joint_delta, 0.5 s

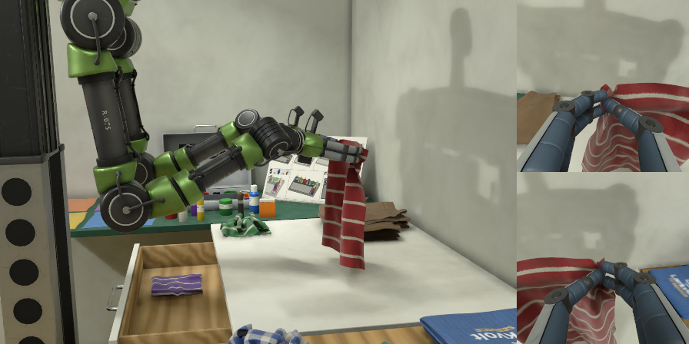R joints -9 0 117 44 -49 60, 656 -95 1134, 97 0 -24, 0 -100 0, 0, tips 0 -7 144, 12 6 147, -12 5 146. L joints -8 0 117 45 -50 59, 656 99 1132, 97 -1 -24, -1 -100 -1, 0, tips 0 8 144, 12 -3 146, -12 -2 145. Torso joints 699. Base. Camera 246 -1391 1326, 13 98 -17, 99 -14 -2

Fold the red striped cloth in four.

R500462456553553420501t500530480i500474485m500476486 L500460459557560424500t500471481i500525485m500522487 B500500500
